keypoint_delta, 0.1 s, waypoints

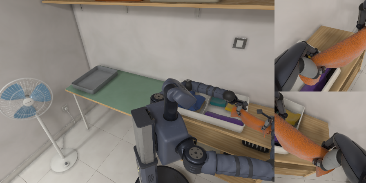R 750 941 767, -9 98 20, 74 -7 67, 13, tips 18 26 126, 21 55 127, 4 53 126, -13 48 122, -27 49 109. L 659 939 896, 15 98 -15, -87 6 -49, 11, tips 14 -33 124, 22 -58 125, 4 -58 125, -12 -54 122, -27 -54 109. Base. Camera 1880, -6 60 80, 100 9 0

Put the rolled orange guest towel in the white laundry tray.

R500499499509499510491501493t497509499i500496499m500498498r500500499l500500500 L500499500509500505491501494t502495498i500504499m500501499r500501500l500500500 B524502595
